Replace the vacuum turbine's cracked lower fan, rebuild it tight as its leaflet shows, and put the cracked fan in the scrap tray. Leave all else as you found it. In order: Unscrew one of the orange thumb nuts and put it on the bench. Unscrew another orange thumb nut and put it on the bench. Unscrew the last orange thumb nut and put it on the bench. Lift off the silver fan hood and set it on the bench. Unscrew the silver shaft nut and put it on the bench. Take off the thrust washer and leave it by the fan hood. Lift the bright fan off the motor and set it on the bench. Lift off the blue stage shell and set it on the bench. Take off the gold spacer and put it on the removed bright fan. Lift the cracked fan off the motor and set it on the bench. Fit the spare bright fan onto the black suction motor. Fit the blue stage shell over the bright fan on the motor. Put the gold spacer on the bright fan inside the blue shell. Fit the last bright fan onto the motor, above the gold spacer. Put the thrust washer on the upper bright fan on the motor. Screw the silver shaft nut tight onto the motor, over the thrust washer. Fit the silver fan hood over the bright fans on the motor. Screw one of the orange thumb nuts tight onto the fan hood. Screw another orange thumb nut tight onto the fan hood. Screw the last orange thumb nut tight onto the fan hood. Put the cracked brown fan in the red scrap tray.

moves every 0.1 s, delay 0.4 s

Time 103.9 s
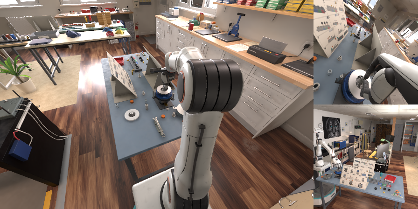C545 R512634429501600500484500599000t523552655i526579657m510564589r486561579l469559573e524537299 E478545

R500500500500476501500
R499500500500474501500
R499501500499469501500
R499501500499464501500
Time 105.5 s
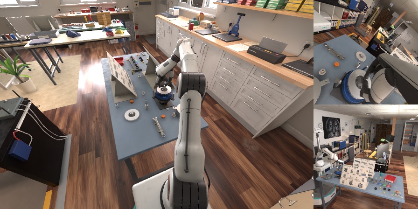C545 R510633429498600501408499460000t525552655i526579656m510564589r486561579l469559573e531570344 E478545

Rt500501500i500499500
R501501498500500499500t500499500i500501500
Rt500498500i500502500
Rt500497500i499503500
Rt500497500i499503500
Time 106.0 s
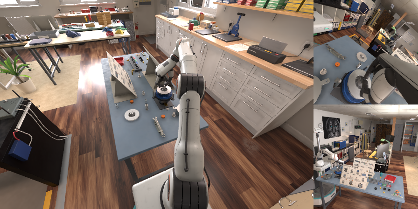C545 R510633429499600500408499460000t525551655i526579656m510564589r486561579l469559573e530571344 E478545

Ri499503500m500500501r500500501
Ri500503500m500499507r500499502l500500504
Rm500497511r500497509l500499505
Rm499498511r500498506l501497509
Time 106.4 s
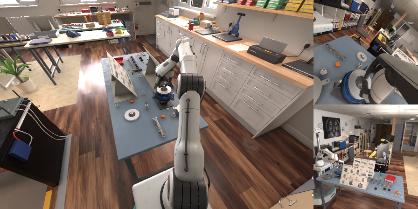C545 R510634429499600500408499460002t525549655i526581656m510564589r486561579l469559573e530571344 E478545

Rt500501500m499500508r500496506
Rm500500503r500498505l501499503
R500499499500506500500m500500503l501500502
R501499499500519500500m500500503r500500503l501500502
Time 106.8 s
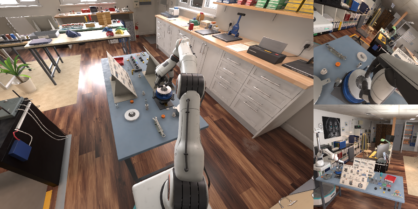C545 R510634429499600500408500460004t524548655i526584656m510562598r486558585l468558577e530571344 E478545

R501498499500529500500r500501502
R502497499501533500500r500501502l500499502
R502497499502537500500
R502497499503541501500
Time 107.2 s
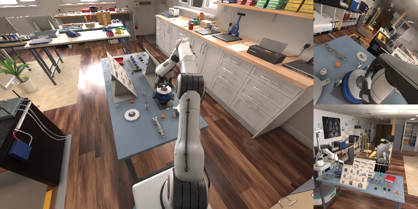C545 R510634429500600500406500466003t525548655i526585657m509561603r486556591l470556582e531567341 E478545

R502497498503542501500
R502497498503540500500
R502498498503539500500
R501498497503536500500
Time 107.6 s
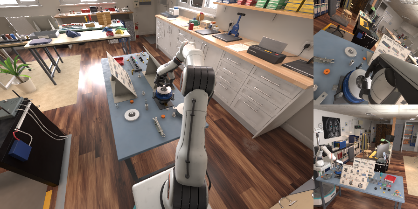C545 R511634429501600498402501519003t525549655i526585657m509562605r486557593l469555585e531551326 E478545

R501497497502529499500
R500497498502526499500
R500498498502525499500
R500498498501524499500
